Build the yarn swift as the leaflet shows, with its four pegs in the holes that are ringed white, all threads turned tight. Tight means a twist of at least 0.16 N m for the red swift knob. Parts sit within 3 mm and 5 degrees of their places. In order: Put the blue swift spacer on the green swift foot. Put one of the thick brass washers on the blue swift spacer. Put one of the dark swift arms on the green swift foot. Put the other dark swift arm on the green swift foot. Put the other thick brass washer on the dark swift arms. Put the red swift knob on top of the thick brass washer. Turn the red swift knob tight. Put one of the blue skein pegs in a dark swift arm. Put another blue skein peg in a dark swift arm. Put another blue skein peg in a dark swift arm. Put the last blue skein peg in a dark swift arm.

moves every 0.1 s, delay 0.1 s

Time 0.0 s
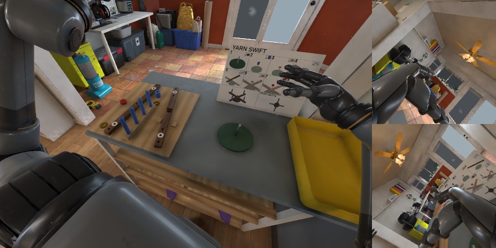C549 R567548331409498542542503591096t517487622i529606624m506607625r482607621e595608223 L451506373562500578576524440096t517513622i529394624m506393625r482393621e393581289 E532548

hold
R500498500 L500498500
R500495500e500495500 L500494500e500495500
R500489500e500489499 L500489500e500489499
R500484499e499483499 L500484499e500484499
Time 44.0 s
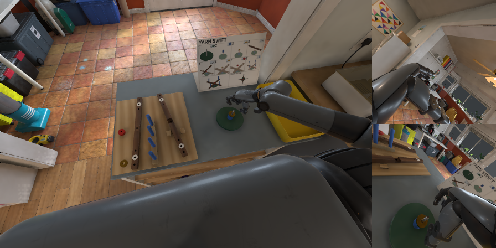C562 R566646354500600500433500575030t517514608i527579610m506544575r487540566e623565264 L364502300489500599596524511096t517513622i529394623m506393625r482393621e383576200 E487562

Rt500477513i502522512m500540546r498529550
Rt500477507i501517506m500560538r496556549
Rm500553518r495557529
Ri500504499r497538506
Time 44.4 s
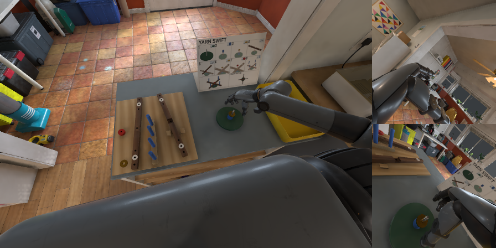C562 R566646354500600500433500575095t516489622i529603624m506597626r484586623e622565264 L364502300489500599596524511096t517513622i529394623m506393625r482393621e383576200 E487562

Ri500503499m500510499r498520498
Rr499511498
R500498500t500505502i499491501m500494500r500495499
R499493500500498500500t500510502i499485502m500489500r501489500
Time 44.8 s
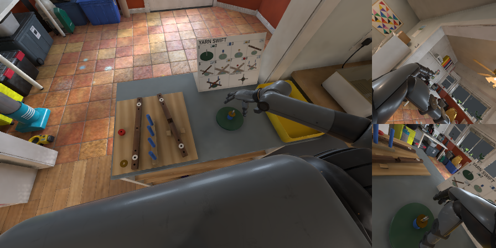C562 R566646354500600500433500575096t516488622i529604624m506605625r482604621e623565264 L364502300489500599596524511096t517513622i529394623m506393625r482393621e383576200 E487562

R496486500500495500500t500511502i499485501m500489500r501488500
R490479500500492500500t500512501i499489500m500488500r501489500
R480477501500489500500i499490500m500488500r501488500
R468477501500486500500i499489500m500488500r501488500
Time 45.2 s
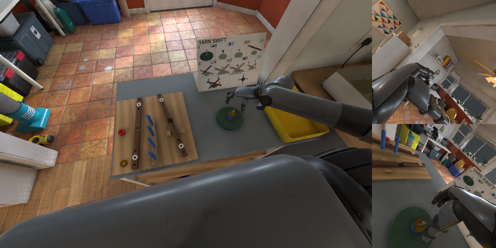C562 R561638354500600500425500567069t517503625i527586625m506590625r484588621e623559268 L364502300489500599596524511096t517513622i529394623m506393625r482393621e383576200 E487562

R458481502499484500500t500504498i499491500m500488500r501490500
R452487502499483500500t500507499i500496500m500495500r500495500
R448492502500483500500t500509500i500498500m500495500r500497500
R447497502501482500500t500502500i500498500m500499500
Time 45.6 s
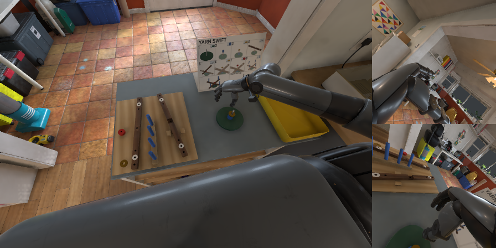C562 R541632355500600500411500546053t517509624i526578625m506580625r485579621e618566278 L364502300488500599596524511096t517513622i529394623m506393625r482393621e383576200 E487562

R447500502500482500500t500502500i500496499m500497499
R447503502500482501500t500501500i500499500m500499500
R448506502500483501500t500505500i500501500m500499500
R448508502500483501500t500505500
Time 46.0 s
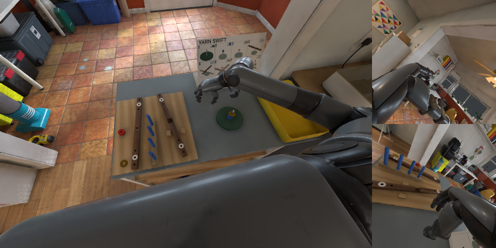C562 R521633356500600500403500524049t517511624i526576625m506578624r485578621e610575289 L364502300488500599596524511096t517513622i529394623m506393625r482393621e383576200 E487562

R448510502501483500500t500503500i500499500m500499500
R448512501501482500500t500506499i500496499m500498499
R448515501500482501500t500502500i500501500m500499500
R450517502500483501500t500501500i500502500m500501500
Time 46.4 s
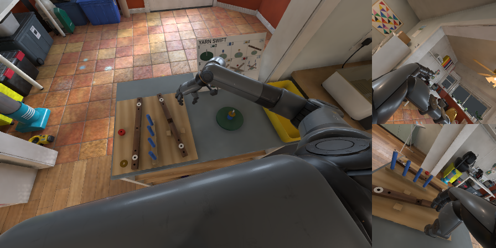C562 R496639356500600499400500495042t517517623i526575624m506576624r485578621e589586305 L364502300488500599596524511096t517513622i529394623m506393625r482393621e383576200 E487562

R452521502501483500500
R455524502501483500500m500501500
R462527501500484501500
R473527500500487501500
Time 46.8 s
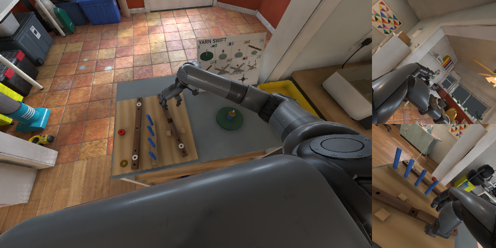C562 R479648357500600499404500472044t517517624i526578625m506578624r485578621e572588311 L364502300488500599596524511096t517513622i529394623m506393625r482393621e383576200 E487562

R484522500501491500500
R493515500501494500500
R498509500501497501500
hold
